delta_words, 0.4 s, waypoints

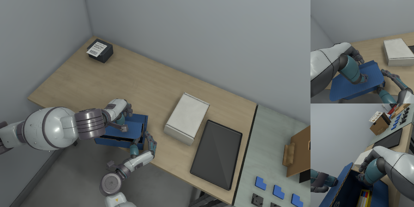R 19 859 383, 4 15 99, 100 -1 -4, 9, tips 22 39 152, 28 67 155, 5 69 152. L -58 770 406, 29 96 3, -9 6 -99, 47, tips 22 -25 153, 30 -92 155, 6 -92 155. Base. Camera 987, 7 84 54, 100 -8 0

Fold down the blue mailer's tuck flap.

R right 38 up 5 near 15 tipnear 3 ccw 19 tipright 4 open 24t499492500i501517500m500513502 L near 1 tipaway 0 open 1t499500500i500500500m500500500 B500500500
